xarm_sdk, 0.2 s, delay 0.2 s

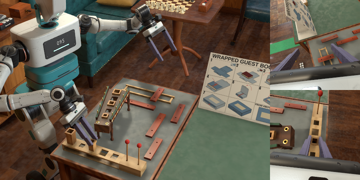R 576 -224 95, 56 15 -81, 25 -97 0, 30. L 534 391 251, 61 5 -79, 9 -100 0, 128. Base. Camera 1513 -1022 1196, -54 63 -57, 76 64 -1
right.set_servo_cartesian([576.1, -224.5, 94.6, -179.8, -35.5, 14.2])
right.set_gripper_position(197)
left.set_servo_cartesian([533.7, 390.8, 250.5, 180.0, -37.9, 5.0])
left.set_gripper_position(850)
base.move(0.0, 0.0, 0.0)

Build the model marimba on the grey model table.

right.set_servo_cartesian([575.8, -224.0, 128.9, -179.8, -35.5, 14.2])
right.set_gripper_position(144)
